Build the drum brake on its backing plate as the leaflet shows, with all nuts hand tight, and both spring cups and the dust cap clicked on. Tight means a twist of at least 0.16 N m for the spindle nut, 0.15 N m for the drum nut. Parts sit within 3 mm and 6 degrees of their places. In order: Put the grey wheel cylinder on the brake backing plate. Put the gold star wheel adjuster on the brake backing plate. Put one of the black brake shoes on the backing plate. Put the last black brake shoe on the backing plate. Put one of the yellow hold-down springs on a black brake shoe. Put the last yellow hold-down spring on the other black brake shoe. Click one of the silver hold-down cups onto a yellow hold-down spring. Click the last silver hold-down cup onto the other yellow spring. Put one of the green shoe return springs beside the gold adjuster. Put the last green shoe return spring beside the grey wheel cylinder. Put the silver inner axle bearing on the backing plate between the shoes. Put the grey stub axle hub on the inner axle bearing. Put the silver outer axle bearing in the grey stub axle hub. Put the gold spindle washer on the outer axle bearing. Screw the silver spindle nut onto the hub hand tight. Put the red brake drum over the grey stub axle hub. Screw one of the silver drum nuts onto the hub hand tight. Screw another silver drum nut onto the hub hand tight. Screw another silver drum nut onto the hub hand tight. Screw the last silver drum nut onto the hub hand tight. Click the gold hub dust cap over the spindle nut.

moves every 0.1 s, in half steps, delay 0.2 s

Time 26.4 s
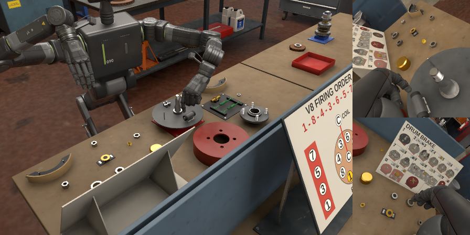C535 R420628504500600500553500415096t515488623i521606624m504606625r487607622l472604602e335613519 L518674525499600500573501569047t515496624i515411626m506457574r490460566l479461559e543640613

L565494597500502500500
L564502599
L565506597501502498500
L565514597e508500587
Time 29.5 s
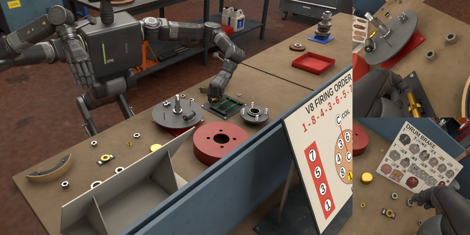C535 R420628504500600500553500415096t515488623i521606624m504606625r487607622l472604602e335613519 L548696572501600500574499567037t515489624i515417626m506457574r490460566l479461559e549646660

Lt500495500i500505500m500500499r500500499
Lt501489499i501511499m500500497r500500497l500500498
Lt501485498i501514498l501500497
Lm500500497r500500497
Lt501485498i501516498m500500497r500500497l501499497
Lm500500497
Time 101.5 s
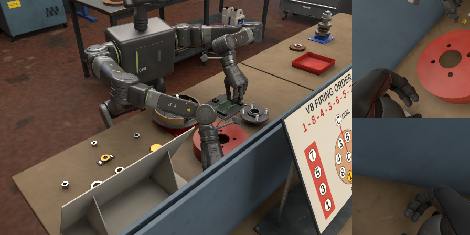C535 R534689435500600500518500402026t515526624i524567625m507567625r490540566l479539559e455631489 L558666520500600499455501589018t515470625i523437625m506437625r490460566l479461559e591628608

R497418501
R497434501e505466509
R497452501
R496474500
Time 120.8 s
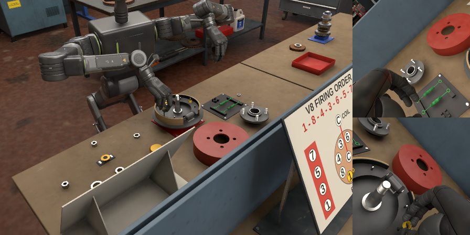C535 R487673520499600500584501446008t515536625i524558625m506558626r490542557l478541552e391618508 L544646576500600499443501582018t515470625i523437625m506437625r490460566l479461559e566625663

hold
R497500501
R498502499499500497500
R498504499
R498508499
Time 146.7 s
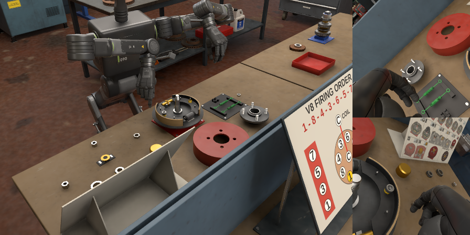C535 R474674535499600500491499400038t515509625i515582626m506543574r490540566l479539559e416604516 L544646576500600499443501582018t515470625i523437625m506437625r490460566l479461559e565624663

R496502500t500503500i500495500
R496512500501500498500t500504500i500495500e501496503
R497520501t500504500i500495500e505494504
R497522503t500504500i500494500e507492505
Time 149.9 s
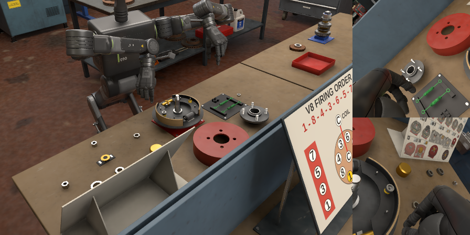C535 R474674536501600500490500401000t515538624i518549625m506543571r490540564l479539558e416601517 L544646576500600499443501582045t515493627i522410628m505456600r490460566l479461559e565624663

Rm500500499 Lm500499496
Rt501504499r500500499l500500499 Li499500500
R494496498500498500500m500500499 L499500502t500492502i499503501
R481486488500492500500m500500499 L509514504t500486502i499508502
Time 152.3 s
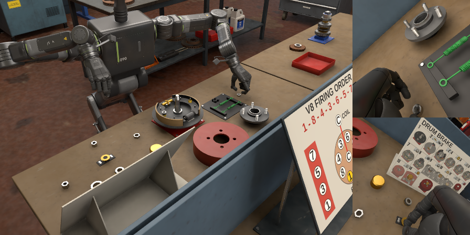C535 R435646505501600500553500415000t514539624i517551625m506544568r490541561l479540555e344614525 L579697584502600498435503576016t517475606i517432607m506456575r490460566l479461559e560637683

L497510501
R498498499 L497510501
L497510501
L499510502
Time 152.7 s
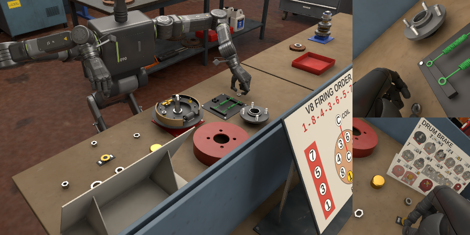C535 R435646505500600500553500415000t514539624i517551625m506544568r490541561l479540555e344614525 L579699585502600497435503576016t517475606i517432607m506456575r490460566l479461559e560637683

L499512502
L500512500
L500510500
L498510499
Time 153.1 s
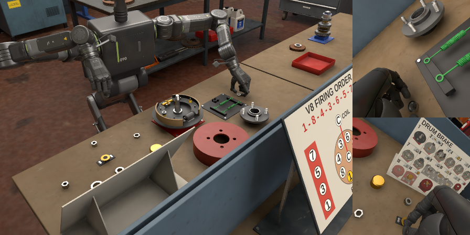C535 R435646505500600500553500415000t514539624i517551625m506544568r490541561l479540555e344614525 L579701585502600498435503576016t517475606i517432607m506456575r490460566l479461559e560638683

hold
L500498500
L500498500
hold
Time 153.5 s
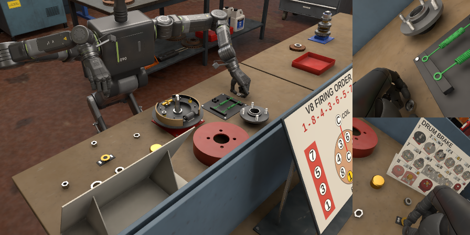C535 R435646505501600500553500415000t514539624i517551625m506544568r490541561l479540555e344614525 L579702585502600497435503576015t517474606i517432607m506456575r490460566l479461559e560638682

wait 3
Lt500499500i500501500
Lt501495500i501505500
hold
Li500505500
Li500505500
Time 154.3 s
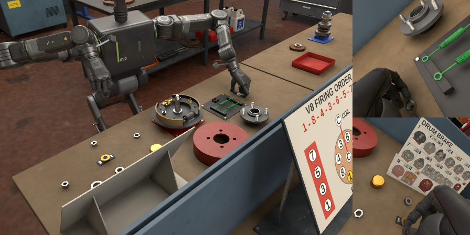C535 R435646505501600500553500415000t514539624i517551625m506544568r490541561l479540555e344614525 L579702585502600498435503576013t517473606i517433608m506456575r490460566l479461559e560638682

Lt500499500i500505500
Lt500498500i501505500
Lt500501500i500501500
Rt501503498 Lt500498499i500502499m500500498r500500498l500500499
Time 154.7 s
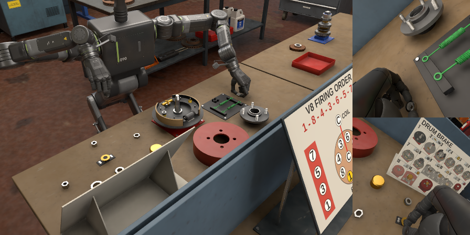C535 R435646505501600500553500415000t514539624i517551625m506544568r490541561l479540555e344614525 L579702585502600497435503576007t518470606i518439608m506456575r490460566l479461559e560638682

Li500502498m500500497r500500497l501500497
Ri500498499 L500500500t500495498i501504498m500500497
Lm500500497r500500497l501499497
Rt500503499 L498502499t500497499m500500497r500500497
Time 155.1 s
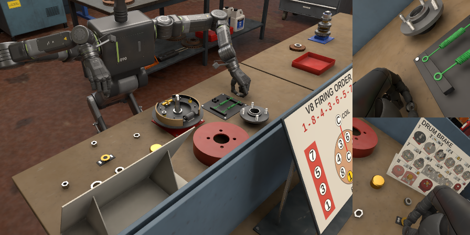C535 R435646505500600500553500415000t515539624i517551625m506544568r490541561l479540555e344614525 L579702585502600497435503576006t518469606i518440608m506456573r490460564l479461558e560638682

Lm500500497l500500498
Lm500500497r500500497l500500498
Ri501497499
L500500500m500500497r499499498l500499498
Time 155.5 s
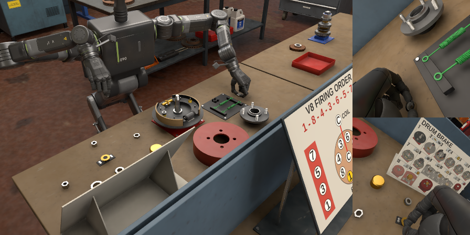C535 R435646505501600500553500415000t515539623i517551625m506544568r490541561l479540555e344614525 L579703585502600497435503576005t518468606i518440608m506456569r491460561l479460555e560638682

hold
hold
L498488499m500499499r500498499
L498472499
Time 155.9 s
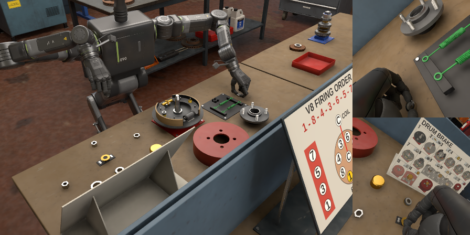C535 R435646505501600500553500415000t515539623i518551625m506544568r490541561l479540555e344614525 L579702585502600497435503576005t518468606i518440608m506456566r490459558l479459553e560638682

L493448495
L482430491
L458424477500498500500
L434428461502494501500
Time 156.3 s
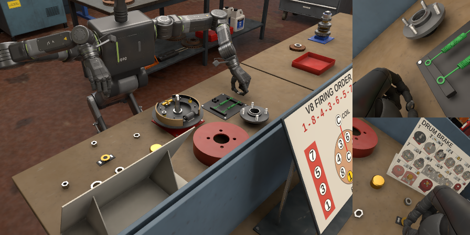C535 R435646505500600500553500415000t515539623i518551625m506544568r490541561l479540555e344614525 L579698584502600497435503576005t518468606i518440608m506455565r490457557l479459552e560637683

Ri500497499 L414448446502492501500
L403462440502492501500
L400472438501492498500e524500396
L400474438501492498500e520496385
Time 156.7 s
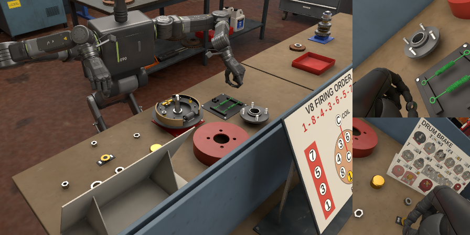C535 R435646505500600500553500415000t515539623i518551625m506544568r490541561l479540555e344614525 L567684578502600498432503574005t518468606i518440608m506455565r490457557l479459552e563637675

L400478438500492500500e510496373
L400482438502492501500e503498368
L399484440502492501500e492498363
L399486440502492501500e478496360
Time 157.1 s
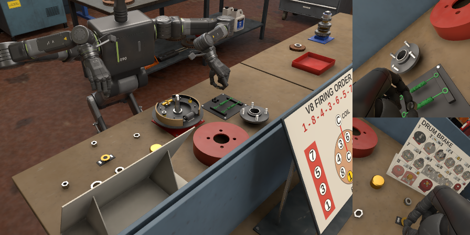C535 R435646505500600500553500415000t515539623i517551625m506544568r490541561l479540555e344614525 L548680565502600498428503570005t518468606i518440608m506455565r490457557l479459552e567637653

L401488441500492500500e468496364
L406492445500492500500e458494373
L426504458500494500500e462490405
L449510471500496500500e471482437
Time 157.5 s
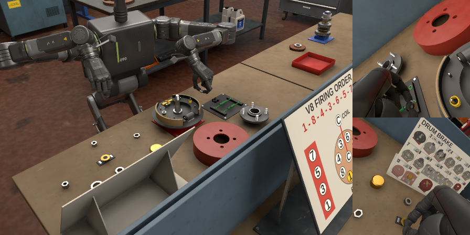C535 R435646505500600500553500415000t515539623i517551625m506544568r490541561l479540555e344614525 L528677553502600499424502565005t518468606i518440608m506455565r490457557l479459552e564636626

L477512489e484486470
hold
hold
hold
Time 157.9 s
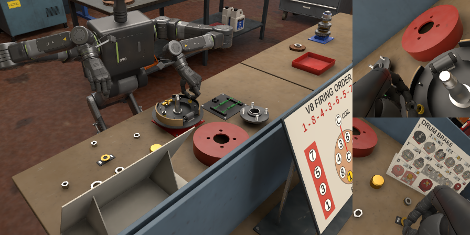C535 R435646505501600500553500415000t515539623i517551625m506544568r490541561l479540555e344614525 L516679546502600499422502563005t518468606i518440608m506455565r490457557l479459552e558634611

hold
hold
hold
L503498503
hold
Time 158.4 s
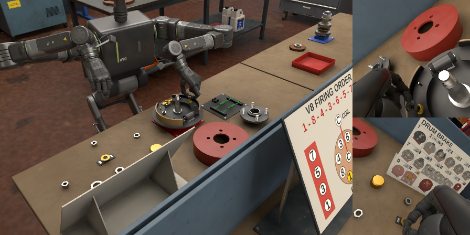C535 R435646505501600500553500415000t515539623i517551625m506544568r490541561l479540555e344614525 L516679546502600499422502563005t518468606i518440608m506455565r490457557l479459552e558634612

hold
hold
L500498504498500499500t501493497i501509496m500500501r500501501
L502500505495500496500t502487494i503515492
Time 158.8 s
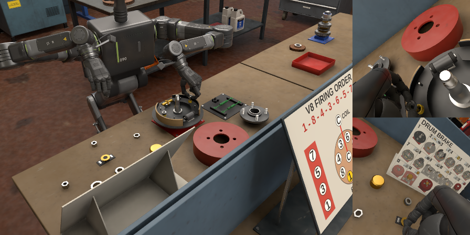C535 R435646505501600500553500415000t515539623i517551625m506544568r490541561l479540555e344614525 L517679546502600499422502563005t518468606i518440608m506455565r490457557l479459552e558634612

L502504505t502483491i504518489m500500499r500500499
L502508505l500499499
L501510503t501481490i504518489m500500498
L501510503r500499499
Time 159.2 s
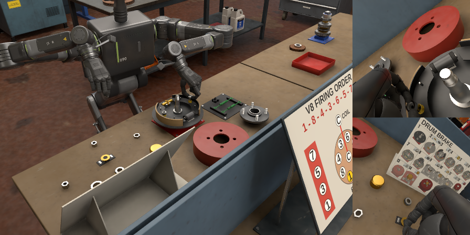C535 R435646505501600500553500415000t515539623i517551625m506544568r490541561l479540555e344614525 L517680546504600497422505563005t519468606i518440608m506455565r490458557l479459552e558634612

L501512503
L501494503
hold
hold
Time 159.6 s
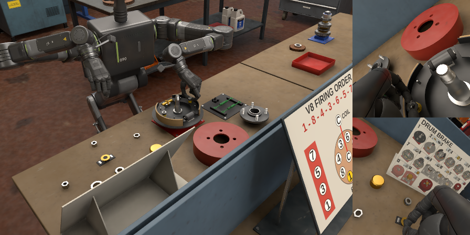C535 R435646505501600500553500415000t515539623i517551625m506544568r490541561l479540555e344614525 L517682546504600497422505563004t519468607i518440608m506455563r490457556l478458551e558635612

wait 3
L501494503498500499500
L501492503
L501492503
hold
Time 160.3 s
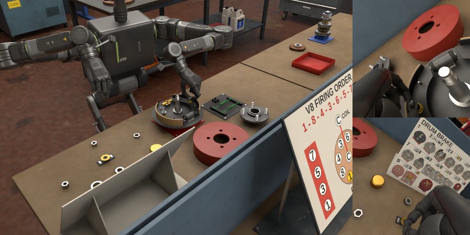C535 R435646505501600500553500415000t515539623i517551625m506544568r490541561l479540555e344614525 L517680546504600497422505563004t519467607i518440608m506455563r490457556l478458551e558635612

hold
Li504519488
hold
L499498502502500501500
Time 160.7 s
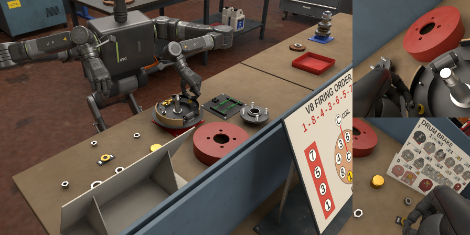C535 R435646505501600500553500415000t515539623i517551625m506544568r490541561l479540555e344614525 L517679546504600496422506563004t519467607i518440609m506455563r490457556l478458551e558635612

L499500502
Rt500504500 L499504502502500501500
L499508502502500501500
Rt501504499 L499510502
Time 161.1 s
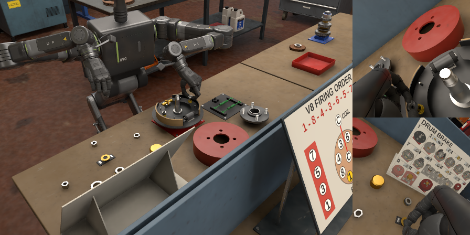C535 R435646505501600500553500415000t514539623i517551625m506544568r490541561l479540555e344614525 L517680546504600497422505563004t519468607i518441609m506455563r490457556l478458551e558634612

L500512504
Rt501503499 L500510504
L501506503
L501498503
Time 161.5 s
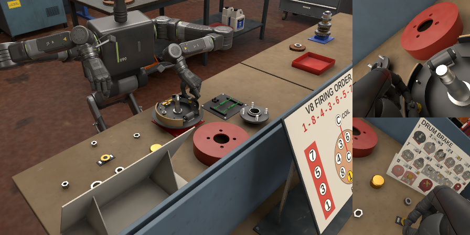C535 R435646505501600500553500415000t515540624i517551625m506544568r490541561l479540555e344614525 L517682546504600498422504563004t519468607i518441609m506455563r490457556l478458551e558636612

hold
hold
hold
hold
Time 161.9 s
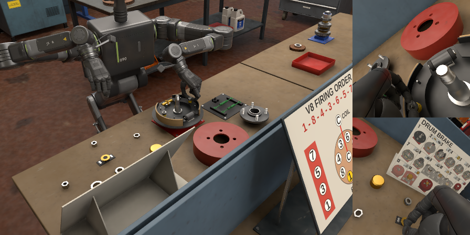C535 R435646505501600500553500415000t515539624i517551625m506544568r490541561l479540555e344614525 L517682546504600498422504563004t519468607i518441609m506455563r490457556l478458551e558636612

hold
L501502503
L501508503
L501510503
L501512503
L501514503
L501516503
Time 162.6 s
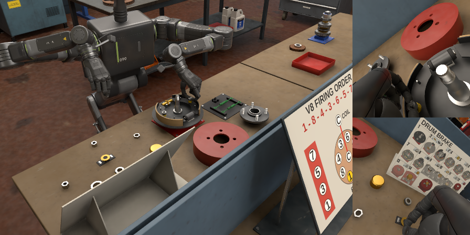C535 R435646505501600500553500415000t515539624i517551625m506544568r490541561l479540555e344614525 L517682546504600498422505563004t519468606i518441608m506455563r490457556l478458551e558636612

hold
L501514503
hold
hold
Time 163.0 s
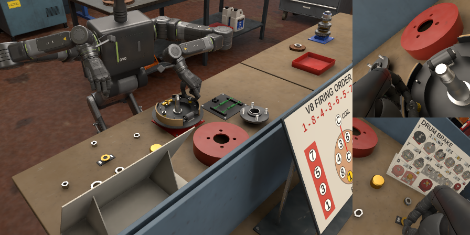C535 R435646505501600500553500415000t515539624i517551625m506544568r490541561l479540555e344614525 L517682546504600497422505563005t519468606i518441608m506455563r490457556l478458551e558636612

L502500501500500500500t500490496i502510495
Lt500500501i500501500
Lt500501500i500499500
Lt500502500i499498500
Lt500502499i500498499
Lt500503500i500497500
Lt500503500
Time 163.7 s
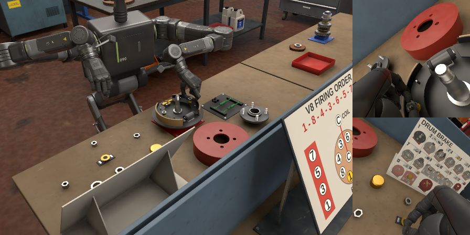C535 R435646505501600500553500415000t515539624i517551625m506544568r490541561l479540555e344614525 L517682546504600497422505563007t519469607i518439608m506455563r490457556l478458551e558636612

hold
Lt499500500i499498500m500501503r500501502l500501502
L499496504502500501500t499498500m500500506r500503504l500502503
L499490504m500500506r500502506l501503504
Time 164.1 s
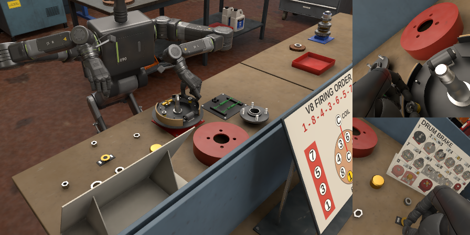C535 R435646505501600500553500415000t515539624i517551625m506544568r490541561l479540555e344614525 L517682546504600497422505563012t519473607i518437608m506455563r490457556l478458551e558636612

L499478504m500500506l501501504
L501476503m500501505l500500503
Lt499500500r500500502l500500503
Lm500500502r500500502
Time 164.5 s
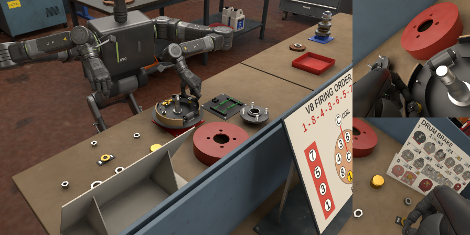C535 R435646505501600500553500415000t515539624i517551625m506544568r490541561l479540555e344614525 L517681546504600498422504563011t518471607i517435608m506456570r490459562l479461556e558636612

Lr500500502
Lr500500502l500500501
Lm500500501
Lt500503504i499496505
Rt500503499 Lt501513513i498484514
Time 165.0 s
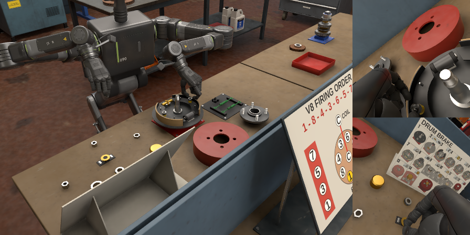C535 R435646505501600500553500415000t515539624i517551625m506544568r490541561l479540555e344614525 L517679546504600498422504563010t517471607i517435608m506457574r490459565l478461559e558635612

Lt500527517i497470516
Lt499534511i499467508
Lt500526503
Lt498513499i499481497
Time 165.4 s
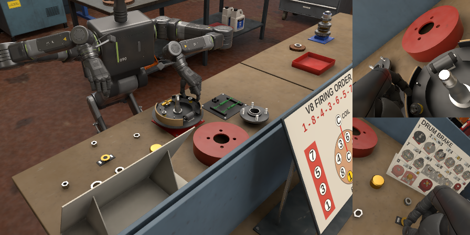C535 R435646505501600500553500415000t514539624i517551625m506544568r490541561l479540555e344614525 L516679546504600498423504563039t518491623i516417626m506457574r490459566l478461559e558635612

Lt498513497i497482495
Lt496514496i497479493
Lt495515495i497477492
Lt494516495i496475491
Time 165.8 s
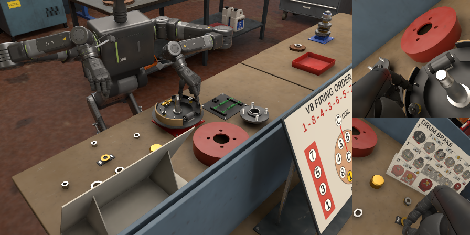C535 R435646505501600500553500415000t514539624i517551625m506544568r490541561l479540555e344614525 L516679545503600498423504564056t519503625i519408627m506457574r490459566l478461559e558635612

L516490509t496503500i495498499
L528474511500498500500t496501500i495508499
L553462517497500503500i494511500
L583460524495502507500t496501499i495508499
